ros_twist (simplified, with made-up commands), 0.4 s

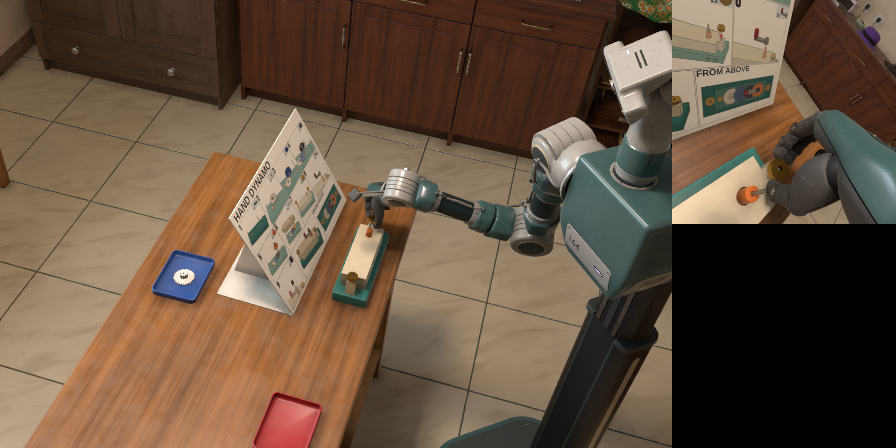R 260 -510 91, 1 -1 -100, -17 -98 1, 25, tips 15 27 124, 24 67 125, 6 67 125, -10 40 65, -21 39 58. Base. Camera 969 752 1481, -31 -64 -70, -92 38 6

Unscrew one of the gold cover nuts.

twist: {linear: {x: 0.003, y: -0.002, z: 0.001}, angular: {x: 0.00, y: -0.01, z: 0.01}}
gripper: {position: 0.016}
thumb: {thumb_x: 0.000, thumb_y: 0.013, thumb_z: 0.000}
index: {index_x: 0.000, index_y: -0.012, index_z: 0.000}
middle: {middle_x: 0.000, middle_y: -0.011, middle_z: 0.001}
ring: {ring_x: 0.000, ring_y: 0.000, ring_z: 0.002}
little: {little_x: -0.001, little_y: 0.003, little_z: 0.003}
cmd_vel: {linear: {x: 0.000, y: 0.000}, angular: {z: 0.000}}
